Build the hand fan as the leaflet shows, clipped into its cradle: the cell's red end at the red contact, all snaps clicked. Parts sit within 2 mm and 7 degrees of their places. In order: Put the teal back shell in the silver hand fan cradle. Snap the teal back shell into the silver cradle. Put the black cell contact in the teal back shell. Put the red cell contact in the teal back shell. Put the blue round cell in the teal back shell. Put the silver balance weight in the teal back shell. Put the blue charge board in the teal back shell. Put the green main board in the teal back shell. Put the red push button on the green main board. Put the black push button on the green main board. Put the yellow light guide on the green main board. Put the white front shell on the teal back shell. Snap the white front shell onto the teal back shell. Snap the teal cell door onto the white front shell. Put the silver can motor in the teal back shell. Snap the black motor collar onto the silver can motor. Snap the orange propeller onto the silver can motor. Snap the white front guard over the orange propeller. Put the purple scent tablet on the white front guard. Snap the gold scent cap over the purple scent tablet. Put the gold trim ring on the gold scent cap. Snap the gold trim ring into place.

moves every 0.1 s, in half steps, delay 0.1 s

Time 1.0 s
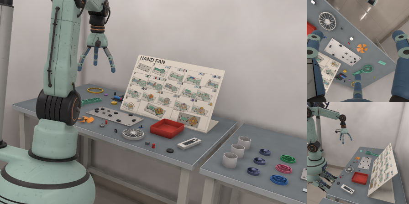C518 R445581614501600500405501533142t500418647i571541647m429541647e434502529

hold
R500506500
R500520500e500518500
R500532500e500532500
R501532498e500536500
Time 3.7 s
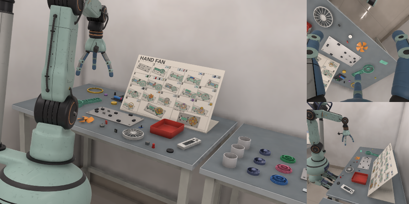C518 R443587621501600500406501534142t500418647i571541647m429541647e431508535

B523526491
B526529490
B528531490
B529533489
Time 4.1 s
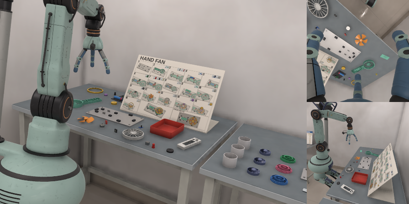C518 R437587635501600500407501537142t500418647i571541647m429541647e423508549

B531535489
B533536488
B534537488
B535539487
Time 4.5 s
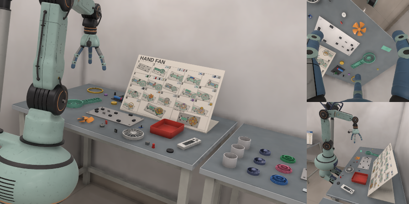C518 R431587653501600500408501540142t500418647i571541647m429541647e415508566

B534538487
B534537487
B534537487
B532536488
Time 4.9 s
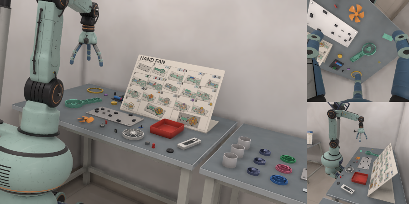C518 R426587673501600500410501543142t500418647i571541647m429541647e406508587

B531536488
B530534489
B528531490
B526529490
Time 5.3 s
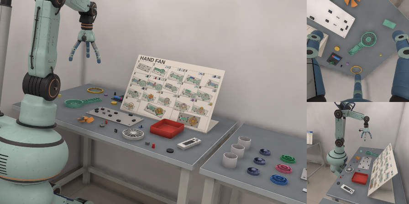C518 R421587691501600500412501547142t500418647i571541647m429541647e398508606

R501500498 B524526491
B521524492
B518520494
B515517495
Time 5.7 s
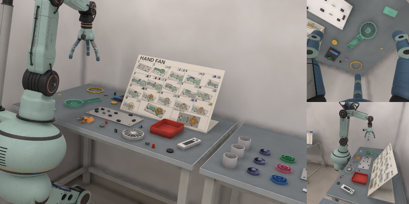C518 R418587704501600500413501549142t500418647i571541647m429541647e392508621

B512513496
B508509496
B505506498
hold
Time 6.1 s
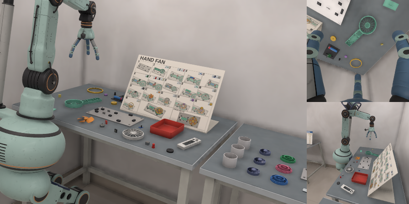C518 R417587710501600500413501550142t500418647i571541647m429541647e390508628

hold
hold
hold
hold
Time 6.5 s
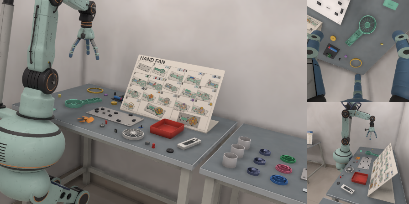C518 R417587710501600500413501550142t500418647i571541647m429541647e390508629

R498506499500506500500
R496514499500514500500t500505500i495497500m505497500
R496522501500522500500t500512500i490494500m510494500
R494526500500528500500i490494500m510494500
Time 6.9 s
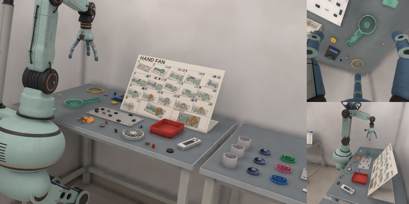C518 R416589710501600500417501556141t500421647i568539647m432539647e390508629

R492532497500534500500t500510499i491495499m509495499
R492536497500536500500t500507500i497498500m503498500
R492538499500536500500t500506500i496498500m504498500
R490540498500538500500t500498501i494497501m506497501
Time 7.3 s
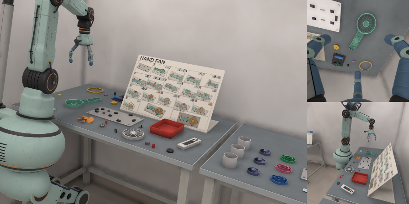C518 R415596710501600500434501575117t500434647i558533647m442533647e390508630

R490542498500538500500t500511502i476486500m524486500
R490540498502536501500t500501500i499499500m501499500
R490540498502536501500t500514500i486492500m514492500
R491540497500538500500t500496498i511507499m489507499
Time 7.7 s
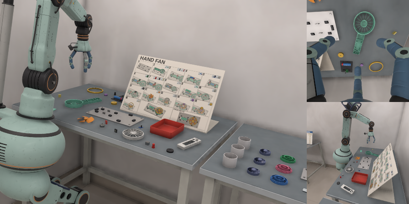C518 R412605709500600500457500590095t500439648i546527648m454527648e391508632

R491542497500538500500t500496499
R490542498500536500500
R490542498500536500500
R492542499500536500500
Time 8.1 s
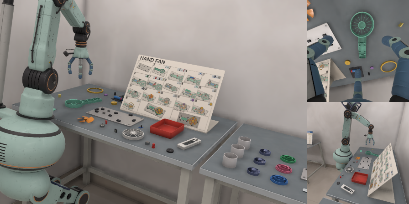C518 R410614709501600500484500599109t500437647i554532647m446532647e391509635

R491544497500538500500
R490544498502538501500
R490542498502536501500
R490542498500536500500
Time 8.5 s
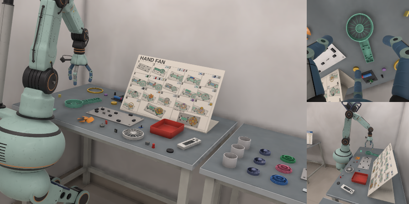C518 R408624709500600500512500599111t500436647i555532647m445532647e393510639

R492542499500536500500
R492544497500536500500
R491542497500536500500
R490542498500536500500
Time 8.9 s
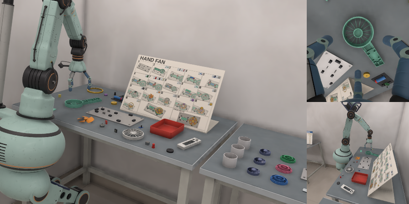C518 R406633708500600500539500592111t500436647i555532647m445532647e394511645

R492542499502536501500
R492544497502538501500
R492538497500532500500
R494534498500528500500
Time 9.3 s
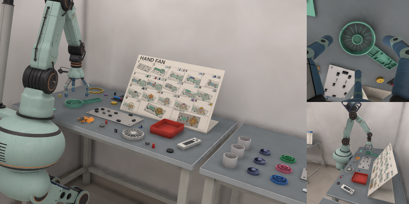C518 R404642707500600500562500578111t500436647i555532647m445532647e395513651

R496528501500520500500
R496522499500512500500
hold
R500504500
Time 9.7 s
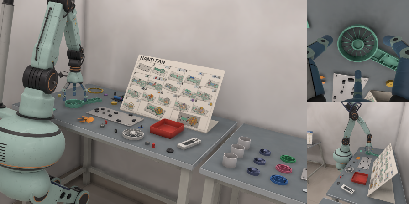C518 R403648707500600500572500569111t500436647i555532647m445532647e396515656

hold
hold
R497510501
R496520501
R496522501
